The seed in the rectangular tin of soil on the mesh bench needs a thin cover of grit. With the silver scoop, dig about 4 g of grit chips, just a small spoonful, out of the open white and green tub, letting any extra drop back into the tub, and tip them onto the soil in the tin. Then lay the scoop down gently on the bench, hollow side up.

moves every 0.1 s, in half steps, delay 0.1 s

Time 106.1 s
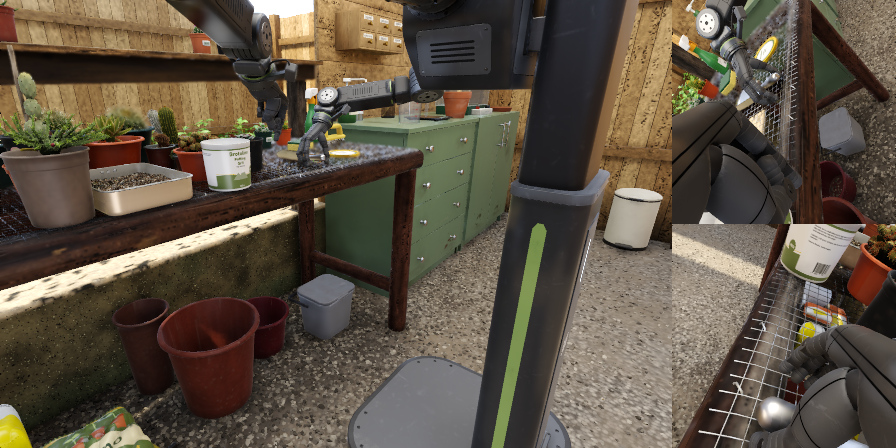C520 R486551521520595475421500438054t513512605i518578606m503579605r490579603l478574591e565496530 L470523440490599509474506404000t518463568i514459605m505464562r492466556l481468550e462460343

Rl499503499 Lt496535534i501464501m498468539r499485538l500495529
Lt496544523i503467498m499450533r498457544l497469539
Lt498533508i504476496m500456516r498448528l494449527
Lt499518499m500479502l496452506
Lm500492499r500483499
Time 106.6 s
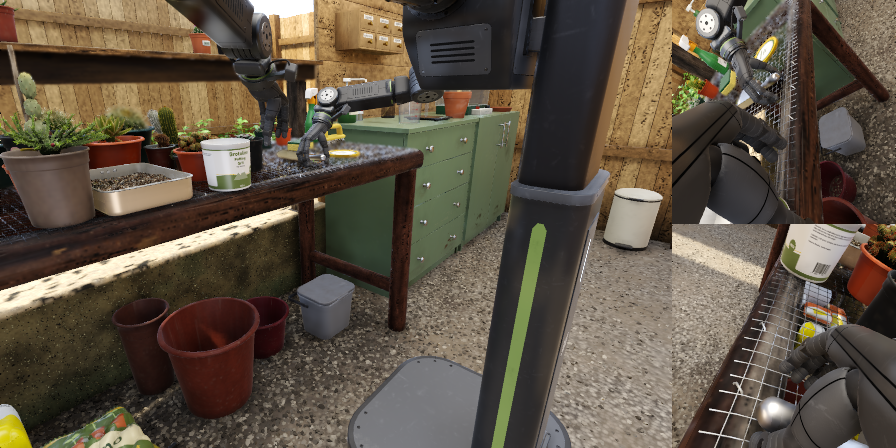C520 R486551521520595475421500438054t513512605i518578606m503579605r490579603l477578591e565496530 L470523440490599509474506404074t513504605i516416606m503419606r490431604l479440592e462460343

Lm500497500r500490499l500489495
Lr500494499
hold
R503492499 L506498507500502500500
R506472500 L512496524502504501500
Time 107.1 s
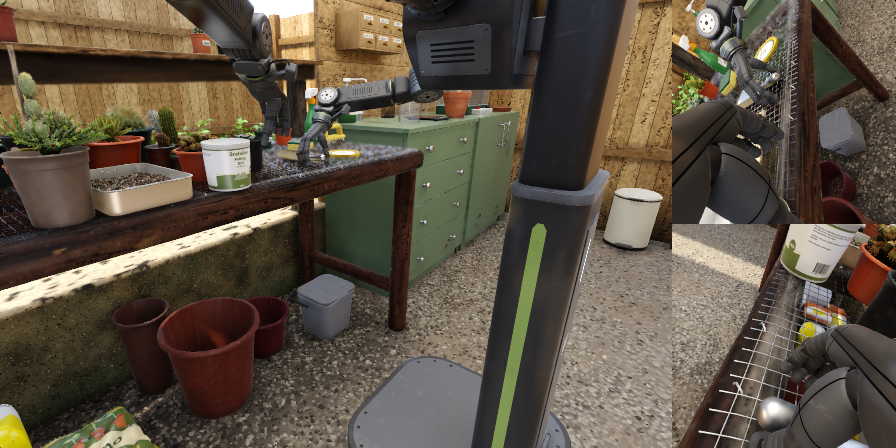C520 R486551521520595475421500438054t513512605i518578606m503579605r490579603l477578591e565496530 L470523440490599509474506404081t513510603i518411604m503411605r489410602l476412586e462460343

R511452504 L520494547503508503500
R520434508500502504500e532468528 L531492570505512504500
R530422512505502510500e549454539 L538492588507514503500
R542414519510502519500e574452542 L541490598507516503500
R555410524514502525500e591456538 L542492600507516503500
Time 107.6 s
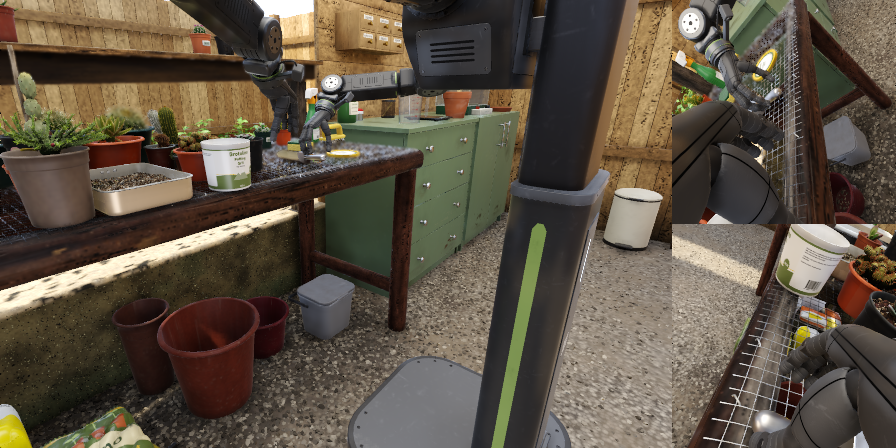C520 R489540522517595476421499439054t513512605i518578606m503579605r490579603l477578590e571491535 L474522452489599512468508406081t513510603i518411604m503411605r489410602l476412586e455458356

R566410530516502530500 L542492602509516504500
R576414536517504533500 L540496601509516504500
R587424541518506531500 L536500600509516504500
R598434547517508528500 L530504600509516504500
R603446549514508525500 L525508600509516504500e504502609
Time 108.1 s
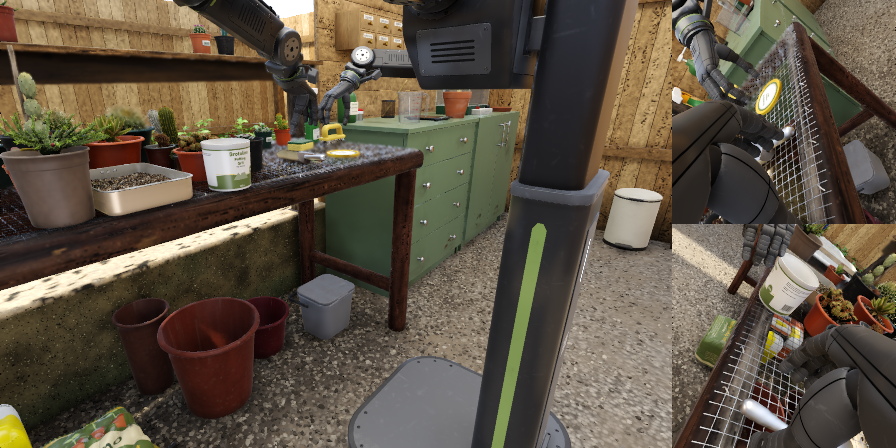C520 R503521530495599488420489441054t513512605i518578606m503579605r490579603l477578590e595482542 L482521475489598519456512411081t513510603i518411604m503411605r489410602l476412586e449457381

R607454551513510522500 L521512599509514504500e509500602
R609460551512510518500 L516514596509514504500e515502598
R611464552511512517500 L512518595509514504500e521504599
R609466551509512514500 L508522595509514504500e528502599
R609468551509512514500 L506524595507512503500e532508594
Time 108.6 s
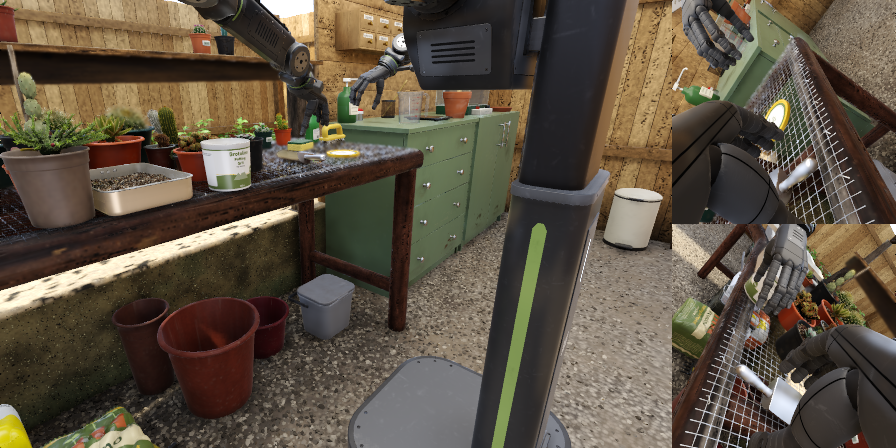C520 R526511543477597500419480445054t513512605i518578606m503579605r490579603l477578590e624472537 L486524498489596526445516418081t513510603i518411604m503411605r489410602l476412586e451457405

R603470549509510514500 L503526591507512503500e534522584
R593472543508510512500 L501524584507512503500e531544568
R573478533507508509500 L501518569508510501500e525554551
R550484522504506506500 L501514548506506500500
R526492510 L498506523
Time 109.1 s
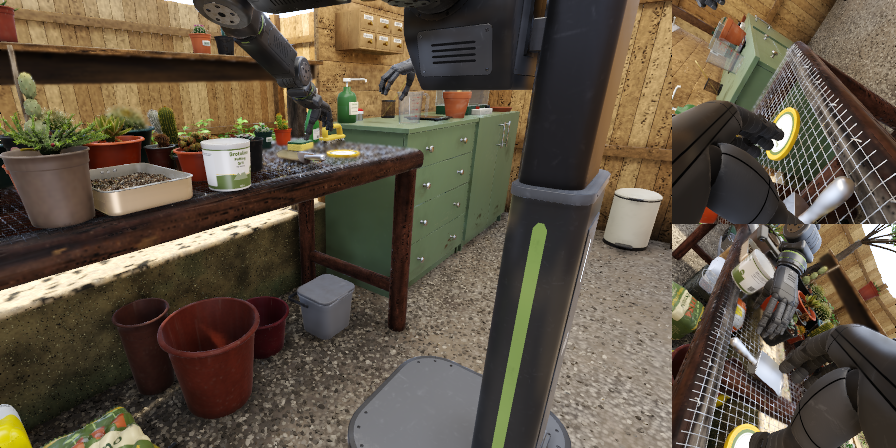C520 R547505554467594508417475451054t513512605i518578606m503579605r490579603l477578590e642457527 L488530518490595531437518424081t513510603i518411604m503411605r489410602l476412586e457463422

L497502507
hold
hold
hold
L501498496
hold
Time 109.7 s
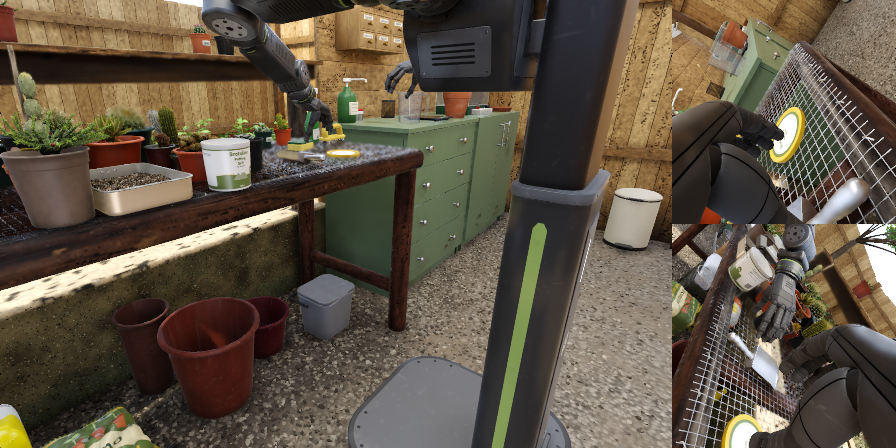C520 R550504556466593509416474452054t513512605i518578606m503579605r490579603l477578590e644456525 L487531522491594533437520425081t513510603i518411604m503411605r489410602l476412586e459466424

R500498496
R498498495
hold
hold
hold
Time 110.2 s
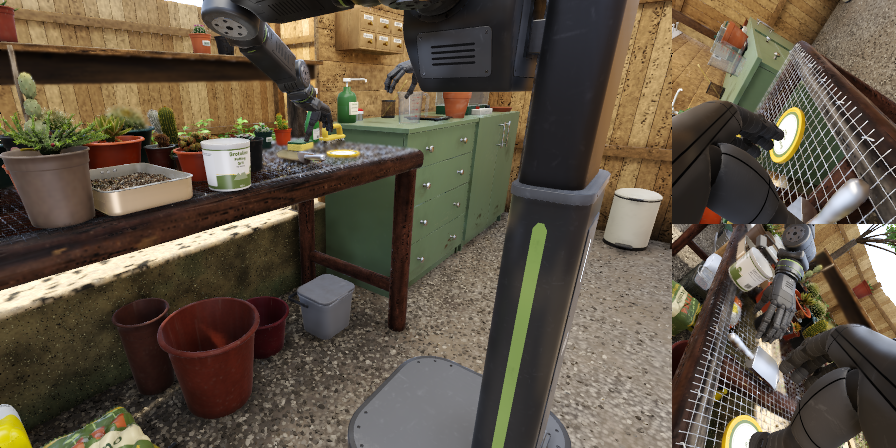C520 R550504556466593509416474452054t513512605i518578606m503579605r490579603l477578590e644456525 L488531522491594533437520425081t513510603i518411604m503411605r489410602l476412586e459466424

L499506502494500500500t500496501i500507501m500504500r500505500l500503502
L499514504486500497500t500491501i500513501m500510500r500510500l500507504
L496524509476502495500t500487501i500514501m500512500r500512500l500508504
L496530511471502493500t500487500i500511500m500512500r500512500l501510504
L495536513467500491500t500491500i500504500m500506500r500505500l501509503
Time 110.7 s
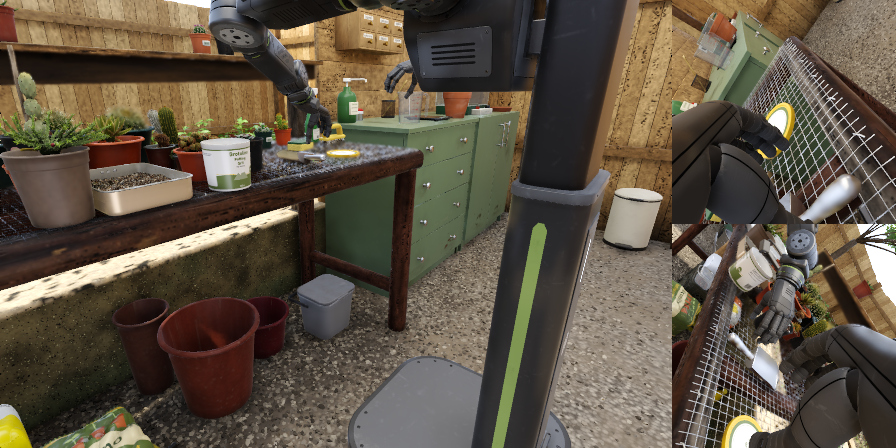C520 R550504556466593509416474452054t513512605i518578606m503579605r490579603l477578590e644456525 L487534523493597523436513424063t513499605i518425606m504421605r489421602l476420590e460469427

L497538512467500491500i500503500m500505500r500505500l500503501
L498540510472500494500t500495500i500502500m500502500l500503500
L500544506479500494500t500485499i500508500m500504500r500503500l500501500
L499546502t500497500i500501500m500501500
L498544499t500504500i500498500m500501500
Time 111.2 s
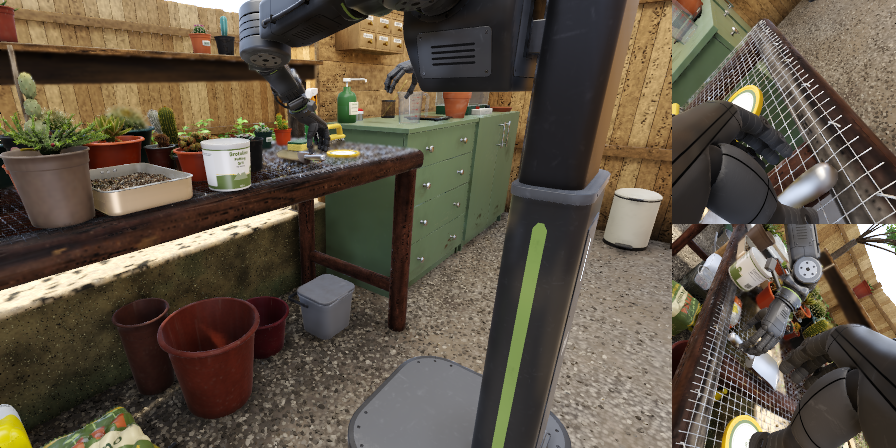C520 R550504556466593509416474452054t513512605i518578606m503579605r490579603l477578590e644456525 L486543525499600502437501423046t513488605i518431606m504428605r489428602l477427592e469477436

L499542497e521522512
L499536497499500502500e521518512
L501522496
L501510496
hold
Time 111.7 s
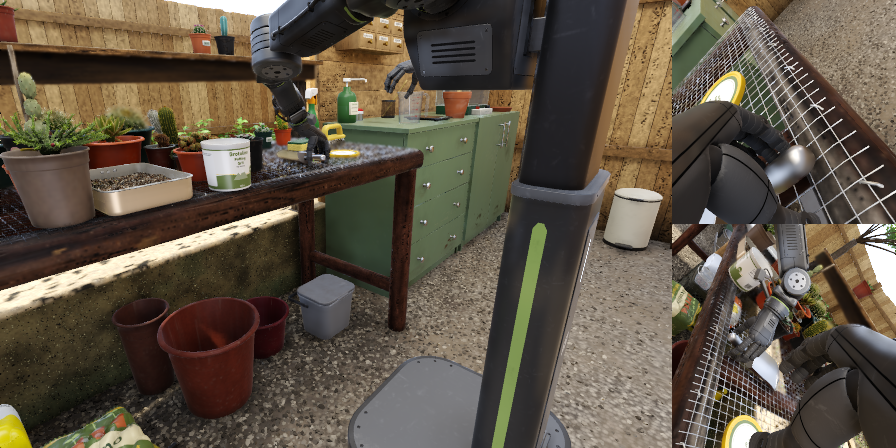C520 R550504556466593509416474452054t513512605i518578606m503579605r490579603l477578590e644455525 L486552525499600500437500423050t513492605i518429606m504429605r489429602l477427592e473483439

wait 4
L500496496
hold
hold
hold
Lt500493500i500506500m500506500r500506500l500504500
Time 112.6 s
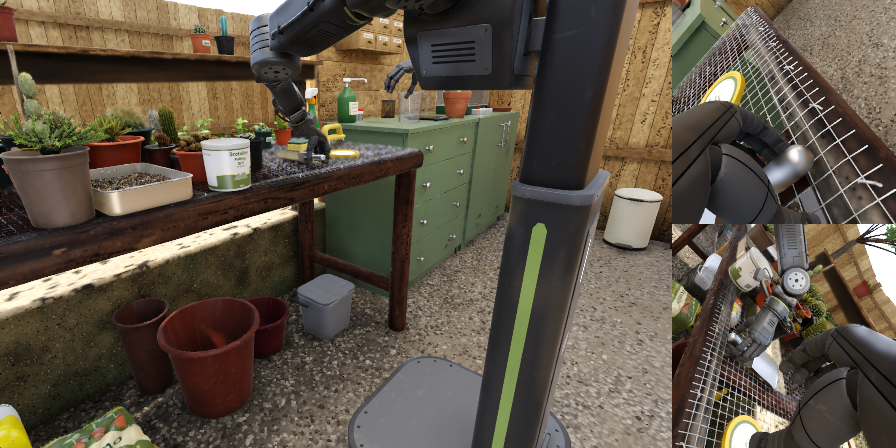C520 R550504556466593509416474452054t513512605i518578606m503579605r490579603l477578590e644455525 L486552525499600500437499423050t513492605i518429606m504429605r489429602l477427592e473483439

Lt500482500i500512501m499512501r500514500l499509501
Li501519497m500517496r500513500l499509501
Li500519496m500518494r500510500l500509500
Li499518494m501517492l501506499
Li498517492m501515491l501504499
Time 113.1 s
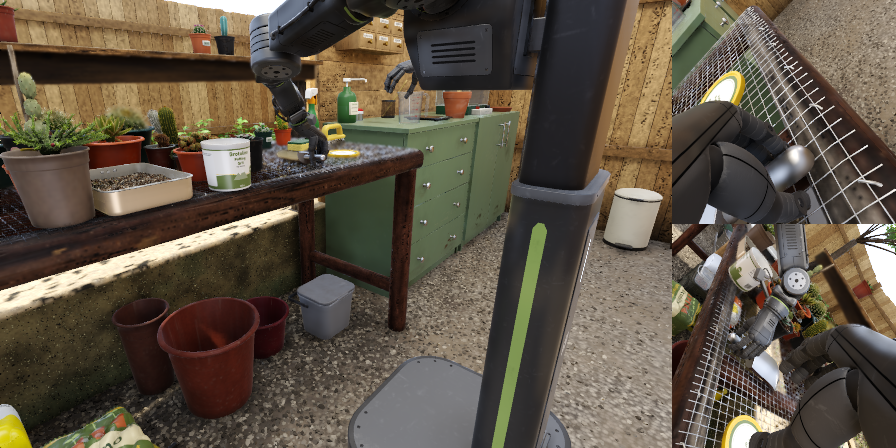C520 R550504556466593509416474452054t513512605i518578606m503579605r490579603l477578590e644455525 L486552525499600500437499423012t513475605i518451603m503449601r489444602l476439592e473483439

Lt500498500i499515491m501514490
Lt500497499i499513490m500513489
Lt500496499i500508493m501512488
Lt500497499i500504494m501510487
Lt500498500i500503495m502509487
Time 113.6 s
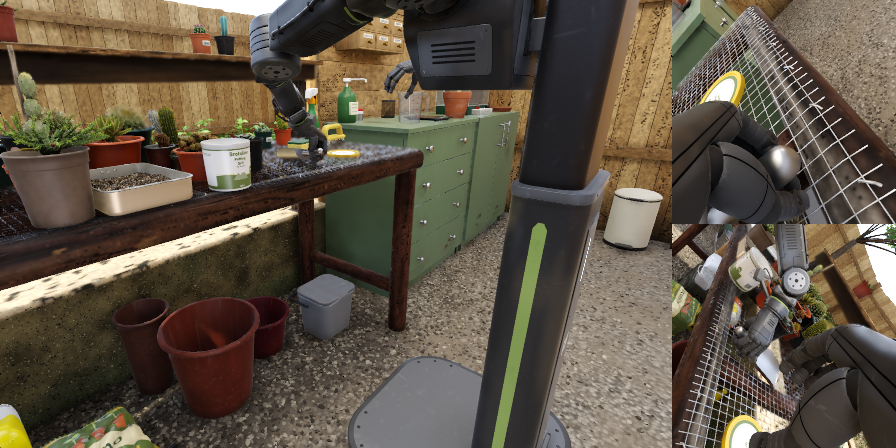C520 R550504556466593509416474452054t513512605i518578606m503579605r490579603l477578590e644455525 L486552525499600500437499423000t512475605i517469592m505469586r489445602l477441592e473483439

Lt500499500i500503494m501506489
Lm500501500
Lm499497504
Lm499495508
Lt500499500i500503495m500500502r501514496l501512499
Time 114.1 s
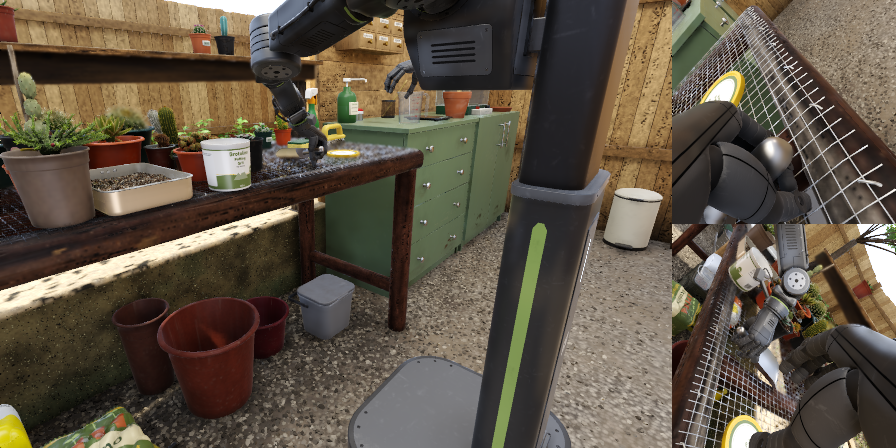C520 R550504556466593509416474452054t513512605i518578606m503579605r490579603l477578590e644455525 L486552525499600500437499423000t513476605i517471587m505472581r489445602l477441592e473483439

Lm501503498r501517493l502516497
Lm502506493r501516492l503515496
Lt500499499m502505492r502515490l505513494
Lm500502496r502512490l505512492
Lm500500499r501508491l505512491
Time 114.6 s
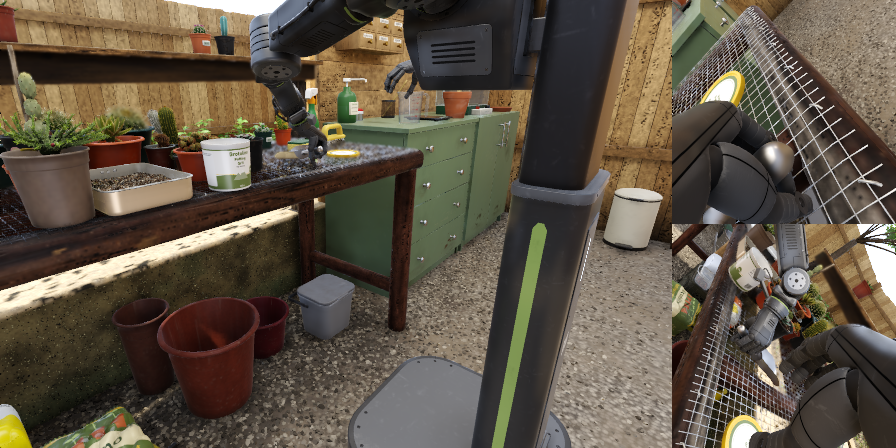C520 R550504556466593509416474452054t513512605i518578606m503579605r490579603l477578590e644455525 L486552525499600500437499423000t513478605i517472584m506474580r491468591l481461586e473483439

Lm499498501r500504493l504511490
Lt499496500r500502494l505508491
Lt499495500r500501494l505505491
Lt499494499r500500495l503501495
Lt499493499r500500495l502499497
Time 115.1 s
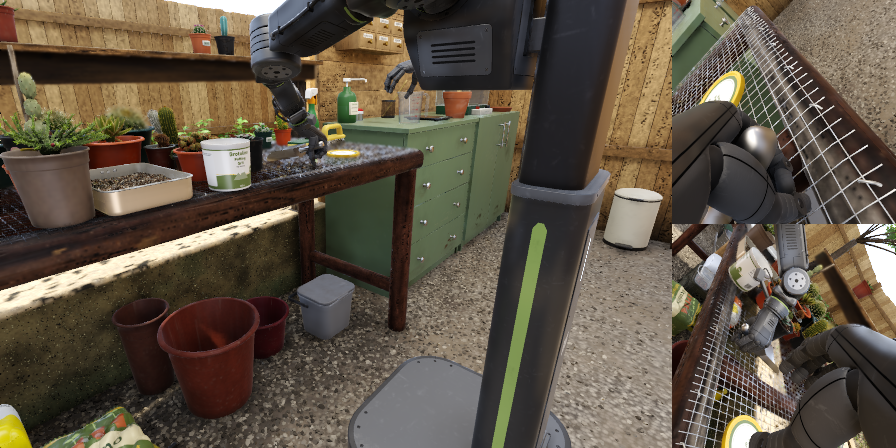C520 R550504556466593509416474452054t513512605i518578606m503579605r490579603l477578590e644455525 L486552525499600500437500423000t512477605i517472584m505472581r492474580l484474575e473483439

Lt500497499r500500494l501498497
Lt500501500l501499497
Ll501499496
Ll501500495
Lt506511500i499502493m500503491r501504489l502503492
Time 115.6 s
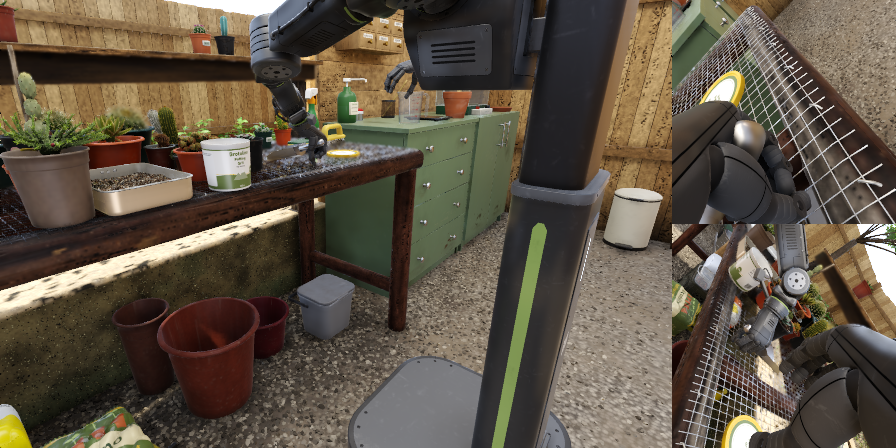C520 R550504556466593509416474452054t513512605i518578606m503579605r490579603l477578590e644455525 L486552525499600500437500423000t513476605i517473583m505472581r492474574l484473569e473483439

Lt507514499i499503493m500505489r501504488l503504489
Lt503510498i499502493m500503489r500503489l503504489
Lt504503498i500500494m500500492r500500492l503502489
Lt505498498i500499495m500499494r499498494l503501489
Lt505497499i500499495m500498495r499497496l502499491
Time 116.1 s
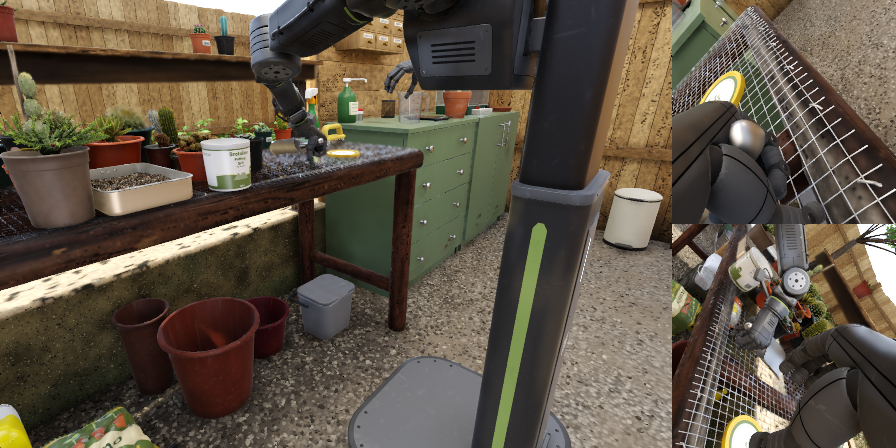C520 R550504556466593509416474452054t513512605i518578606m503579605r490579603l477578590e644455525 L486552525500600500437500423000t520487603i516475573m505475567r493477559l485477554e473483439

Li500499495m500498495r499497496l501498495
Lt498499500i500499495m500497495r499497496l501498499
Lt495499500i500498495m500497496r499497496
Lt492499500i500498495m500497496r499497496
Lt496499500i500498495m500496496r499497496
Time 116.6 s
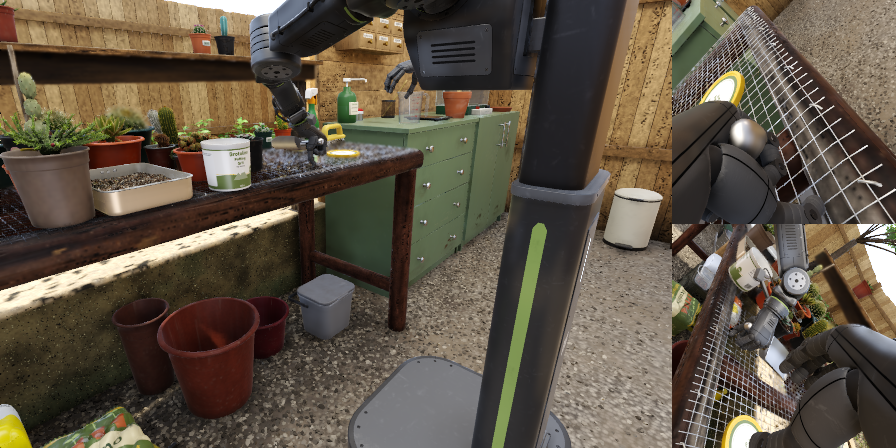C520 R550504556466593509416474452054t513512605i518578606m503579605r490579603l477578590e644455525 L486552525499600500437499423000t520485602i516473564m505471559r493473554l485476549e473483439

Lt497503500i501498495m500496496r499497496
Lt497502500i501497496m499496497r499497496
Li501497496m499496496r499497495
Lt497497502i500497496r499497495l498495502
Li500497496m500497495r499497495
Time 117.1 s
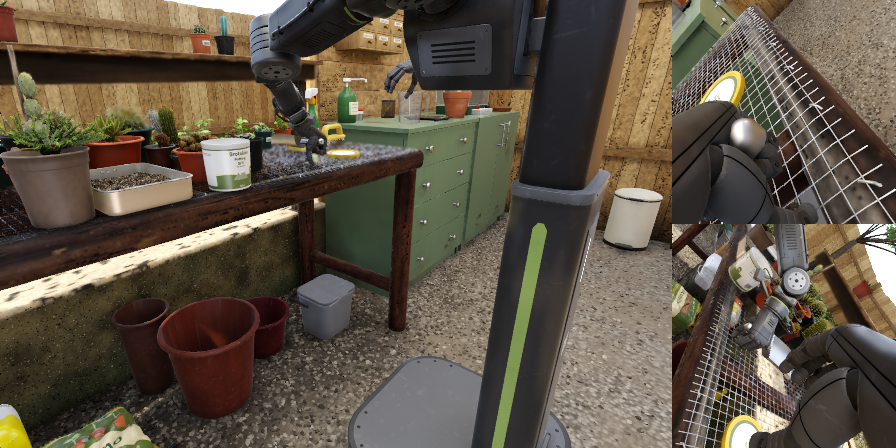C520 R550504556466593509416474452054t513512605i518578606m503579605r490579603l477578590e644455525 L486552525499600500437499423005t514486602i517469558m504467555r492471552l485475549e473483439

Lt499498502i500497497m501497495r499497495l498494502
Li501496497m501497495r500497495l499495501
Lm502497495l500496498
Li501496497r501496495l501498495
hold
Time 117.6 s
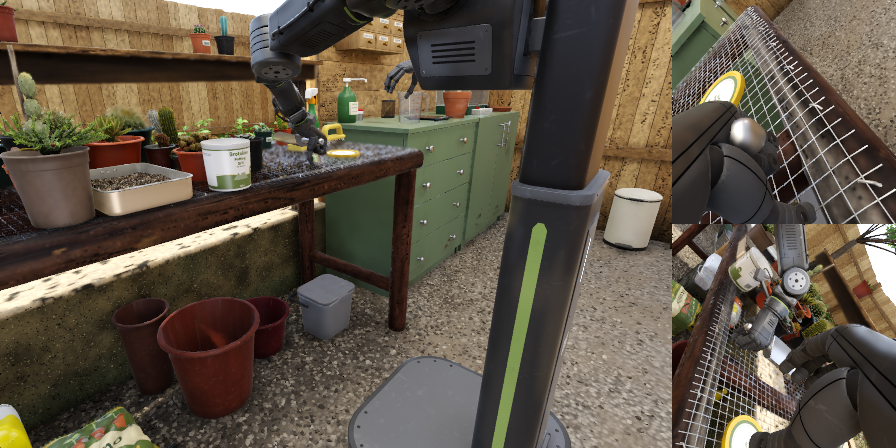C520 R550504556466593509416474452054t513512605i518578606m503579605r490579603l477578590e644455525 L486552525499600500437499423006t513484605i518465554m505465554r492469550l482467550e473483439

Li500500499m499501500r500499500
Li499501498m498502501r499498500
Li499501497m498502501r499497500
Li499500495m498501499r499496498
Li499499494m500499498r500496497
Li500498494m501498497r500497496
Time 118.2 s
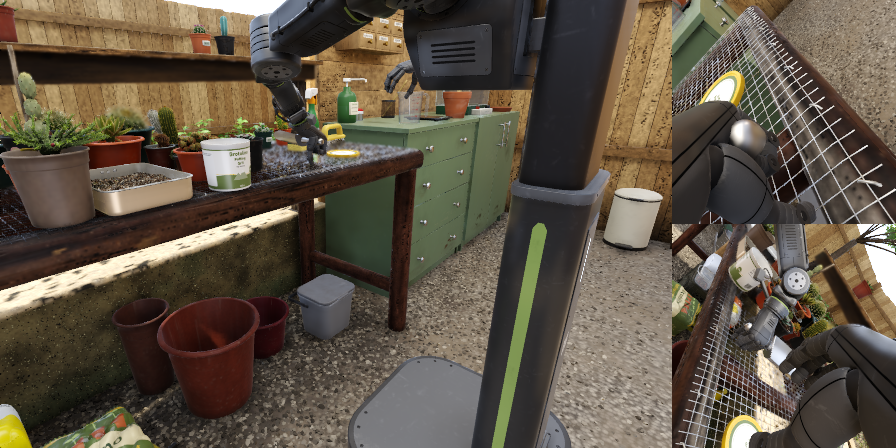C520 R550504556466593509416474452054t513512605i518578606m503579605r490579603l477578590e644455525 L486552525499600500437499423005t513484605i517465555m503467555r491468551l482468548e473483439

hold
R501494496 L501494498i501499500m502499500r500501498
R501482496e499488502 L501480498i502498500m502498500r501501497e504486501
R501462496e499470502 L501462498r501501496e502468501
R500446496e499458502 L500446496i501498498r501499495e500452500
R500440496e499454502 L500440496i500499496m500498497r501497495e498446499
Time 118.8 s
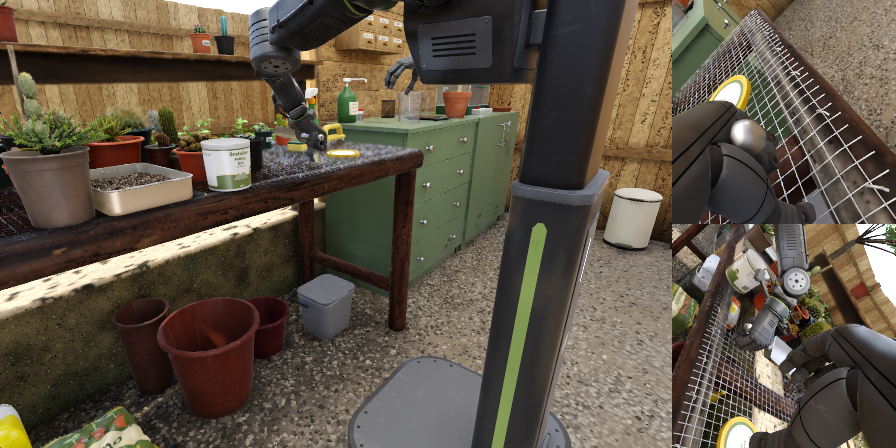C520 R550500556466593509416474452054t513512605i518578606m503579605r490579603l477578590e644453525 L486548525499600500437500423006t513484605i518464555m506466555r492470550l482468548e473480439

R499446497e497456503 L500446496i499500495m499498496r500497495e502450501
R501452498e497454503 L501450496e504452501
R501458498e497452503 L501456496i499501499m499501499r499499500e507456503
R501470496e497462503 L501468496t500500499i499502500r499498500e507468503
Lt501501498m499501499r499496500e506486502
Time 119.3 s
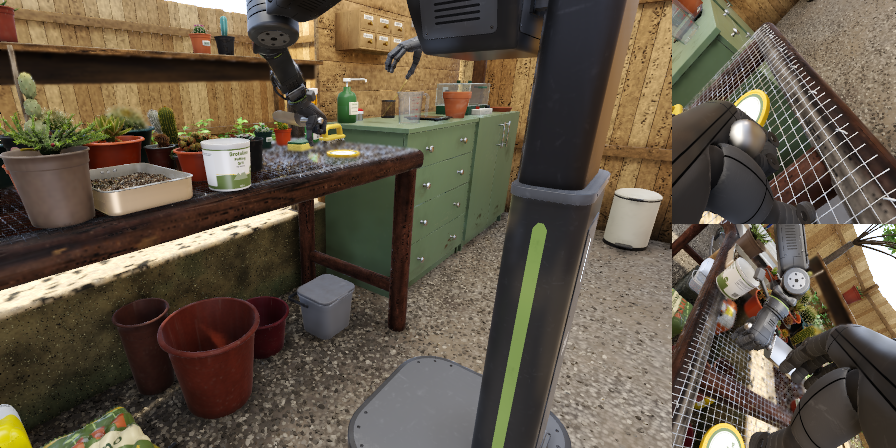C520 R550488556466593509416474452054t513512605i518578606m503579605r490579603l477578590e644442525 L486537525500600500437499423006t513484605i517465554m505467554r492469550l482468548e472469439

Lt505503498i499501498m499500498r499496498
Lt505501498i500500496m499499497r500496497
Lt500499500i500499495m500497497r500497495
hold
hold
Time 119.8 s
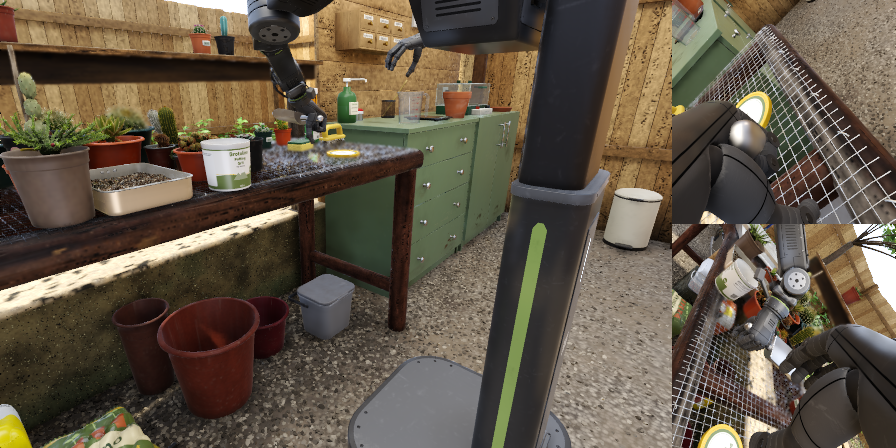C520 R550488556466593509416474452054t513512605i518578606m503579605r490579603l477578590e644440525 L486536525500600500437499423006t516484603i517465554m504466554r491468550l482468548e473467439

L500486496502498501500t497499502i501500500m501500500r501501498
L498468495503494499500i501499499m502500500
L492458488503486497500i501499499r501501497
L486458480505474493500t500497499i501499498m501499499r501500495
L481464471506466491500t499498499i500499497m500498498r500499495e454460458
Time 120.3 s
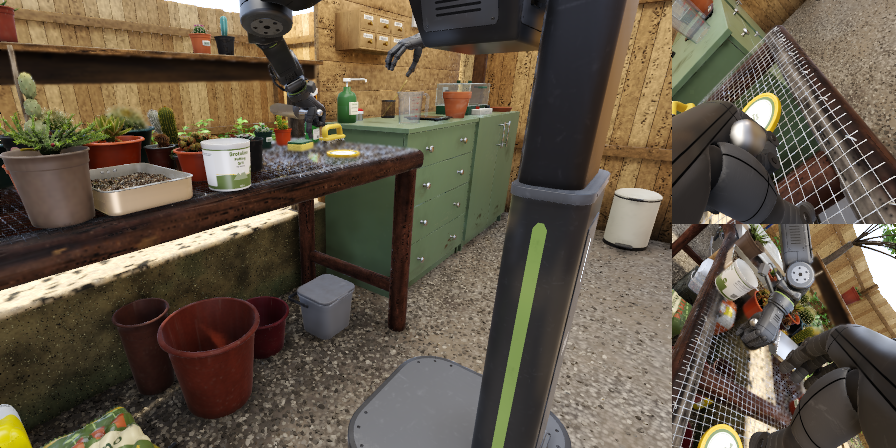C520 R550488556466593509416474452054t513512605i518578606m503579605r490579603l477578590e644440525 L486532525500600501440501420006t512484605i518464555m505467555r492469551l482468548e470464437

L480468469506462490500t500499499i499500496m499497497r499497495e457456457
L478472468507460488500e463450464
L478474468509458488500t503501500i499501499m499500499r500499500e468442466
L479478466508458490500t508501500r500498500e476434473
L481478467508458490500t509501500i500500499m499501499r500497500e490416487
